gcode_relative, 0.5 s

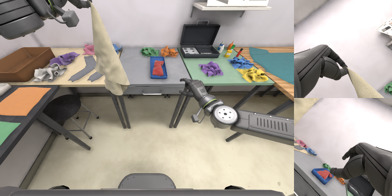R 493 -169 932, 75 33 -57, 52 24 82, 20, tips 25 21 105, 12 71 105, 5 36 69, -8 33 58, -18 33 51. L 539 169 1226, 83 -19 -53, -52 12 -85, 0, tips 12 -35 103, 14 -43 104, 5 -38 52, -9 -36 47, -18 -35 43. Base. Head 0 49. Camera 131 0 1268, 66 0 -75, 0 -100 0

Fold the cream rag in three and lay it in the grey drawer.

T1 G91 G1 X0.0 Y0.0 Z0.0 A0.0 B0.0 C0.0 S22.0
T1 M100 (thumb) 3.1 49.8 -38.2
T1 M100 (index) 8.4 28.5 -17.7
T1 M100 (middle) -0.1 79.6 3.0
T1 M100 (ring) -5.4 82.2 22.3
T1 M100 (little) -17.5 61.0 24.9
